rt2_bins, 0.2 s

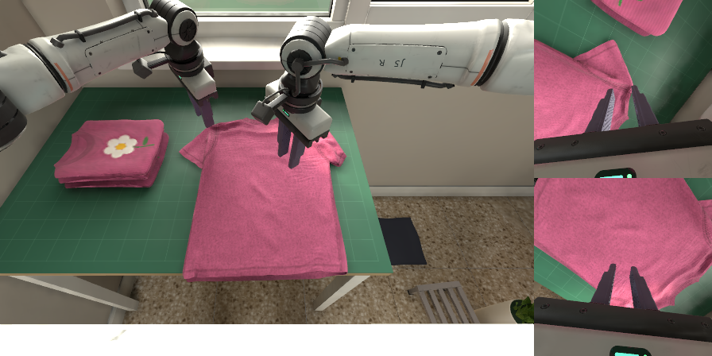R 505 -49 860, 9 2 -100, 81 58 8, 28. L 649 164 851, 21 3 -98, 78 60 19, 34. Base. Head 0 55. Camera 142 0 1295, 57 0 -82, 0 -100 0

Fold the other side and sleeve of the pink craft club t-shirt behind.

0 102 144 129 126 135 146 198 124 132 128 124 130 148 186 128 128 128 128 128
